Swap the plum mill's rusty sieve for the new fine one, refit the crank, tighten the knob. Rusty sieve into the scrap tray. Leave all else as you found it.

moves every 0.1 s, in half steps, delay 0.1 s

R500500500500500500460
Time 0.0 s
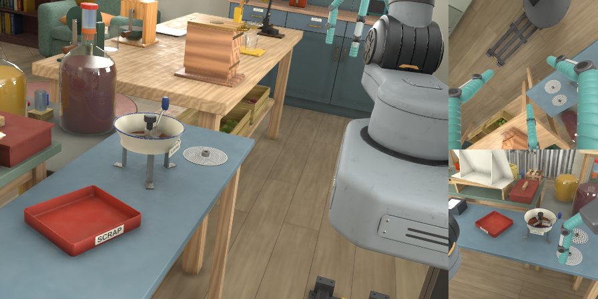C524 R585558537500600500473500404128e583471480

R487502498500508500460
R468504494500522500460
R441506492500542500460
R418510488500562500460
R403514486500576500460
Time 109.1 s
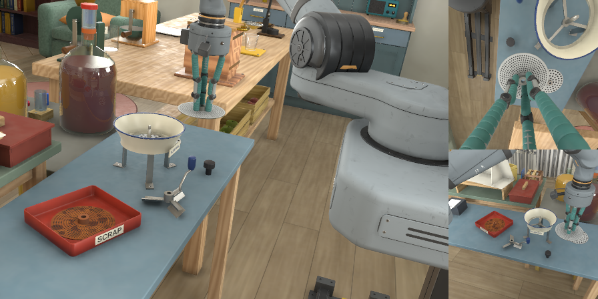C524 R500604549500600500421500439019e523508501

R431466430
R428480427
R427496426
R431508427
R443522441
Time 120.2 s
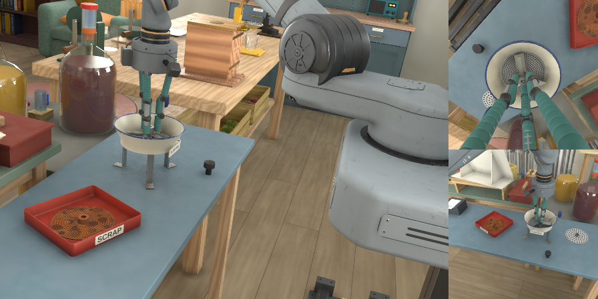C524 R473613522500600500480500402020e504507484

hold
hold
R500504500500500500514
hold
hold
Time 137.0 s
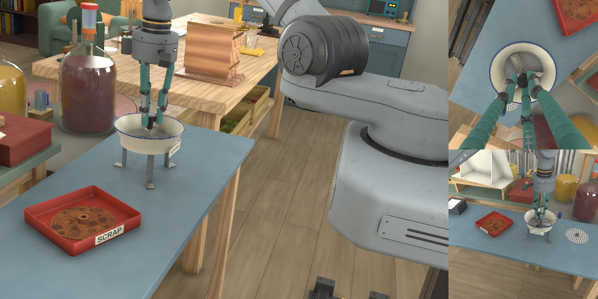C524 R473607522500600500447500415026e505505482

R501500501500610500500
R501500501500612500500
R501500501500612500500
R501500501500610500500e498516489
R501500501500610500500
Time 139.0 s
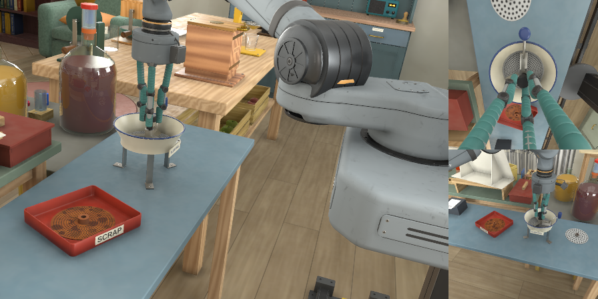C524 R473607522500600500586500552026e504516475

R500500500500496500510
R500500500500490500507
R500500500500472500500e499504501
R500500500500450500500
R500500500500424500500
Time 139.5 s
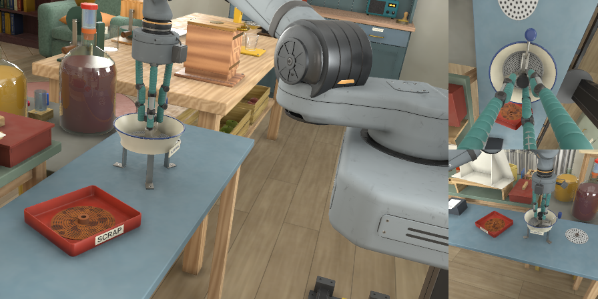C524 R473607522500600500577500564033e504516475

R500500500500402500500
R500500500500390500500
R500500500500388500500
R500498500500390500500
R500500500500390500500
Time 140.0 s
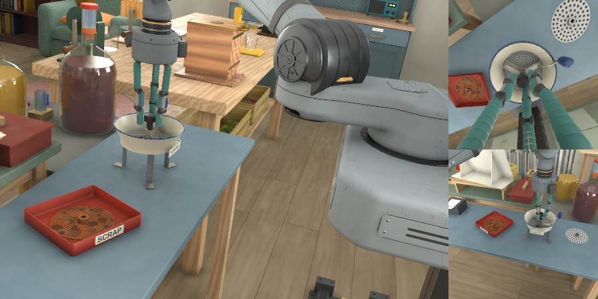C524 R473607522500600500492500600033e504512476

R500500500500390500500
R500500500500390500500
R500500500500388500500
R500500500500388500500
R500500500500390500500
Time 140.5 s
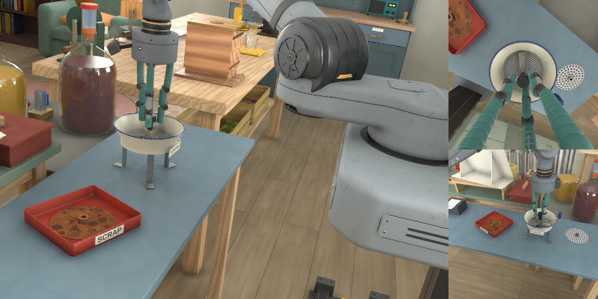C524 R473607522500600501410500543033e504509478

R500500500497390500500
R500500500497390500500
R500500500500390500500
R500500500500388500500
R500500500500388500500e501496504
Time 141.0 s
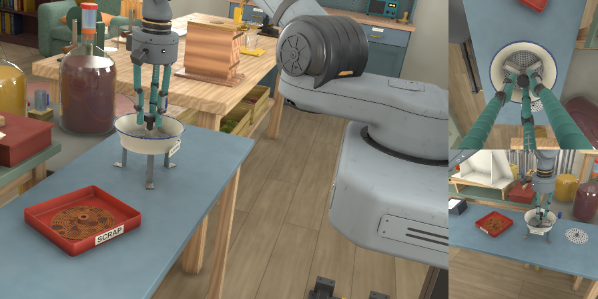C524 R473607522500600500417500444033e505506481

R501500501500390500500
R500500500500390500500
R500500500500390500500
R500500500499390499500
R500500500499388499500
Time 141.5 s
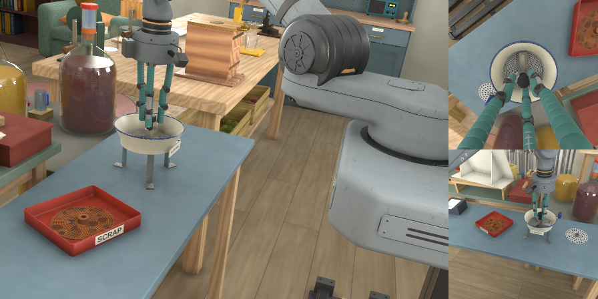C524 R473607522500600500506500400033e505504482

R500500500500388500500
R500500500499390501500
R500500500500390500500
R500500500500390500500
R500500500500392500500
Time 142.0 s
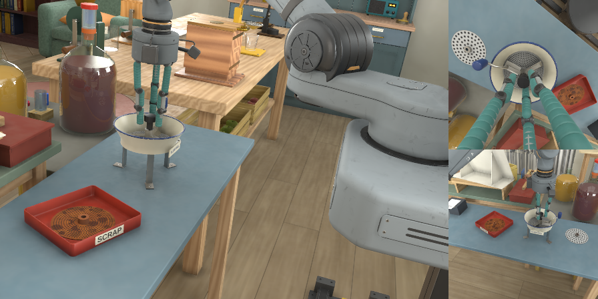C524 R473607522500600500590500456033e507502485

R500500500500404500500
R500500500500420500500
R500500500500454500500
R500500500500484500500
hold
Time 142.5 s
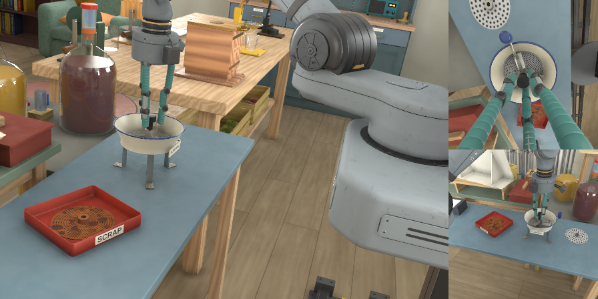C524 R473607522500600500598500522033e508501486

hold
R500500500500504500482
R500500500500510500500
R500500500500526500500
R501500501500546500500
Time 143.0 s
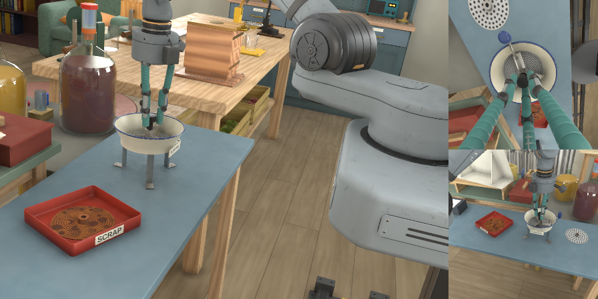C524 R473607522500600500599500517027e508501486

R501500501500574500500
R501500501500594500500
R500500500500604500500
R501500501500606500500
R501500501500606500500e495508488
